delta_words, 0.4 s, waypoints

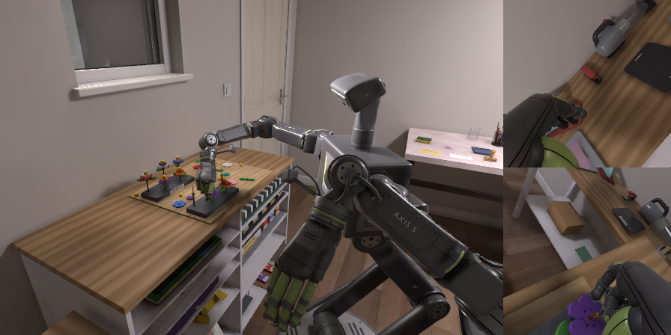R -153 571 1031, 1 100 -2, 2 -2 -100, 30, tips 16 16 107, 16 78 107, 6 44 74, -10 41 64, -22 40 58. L 76 401 380, 0 100 0, 70 0 71, 96, tips 15 12 123, 21 -106 124, 4 -106 125, -13 -107 122, -28 -104 102. Base. Camera 637, 0 40 92, 100 -1 0

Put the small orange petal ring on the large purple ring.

R up 23 away 2 cw 1 close 6t500504500i500495500m500500500r500500502l501499502 L right 0 B500500500
